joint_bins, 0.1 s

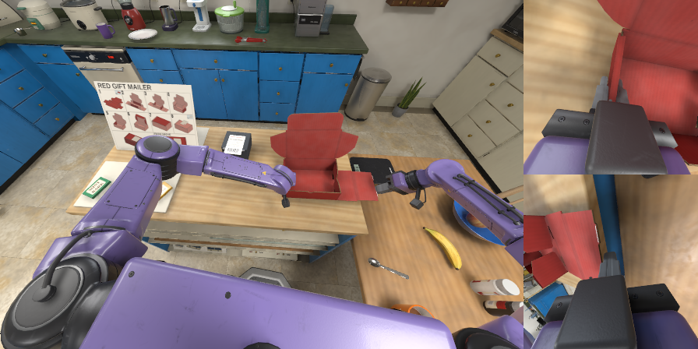R joints 68 68 94 77 -41 -76 13, 535 -378 32, 10 50 -86, 11 -86 -49, 0. L joints 82 19 71 99 -118 -78 125, 536 -11 30, 58 -7 -81, 5 -99 13, 13. Torso joints 830. Base. Head 10 56. Camera 120 11 654, 55 10 -83, 17 -98 0

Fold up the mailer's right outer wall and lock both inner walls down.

131 130 128 134 126 131 130 1 129 123 127 125 132 122 127 27 128 128 128 128 128 128
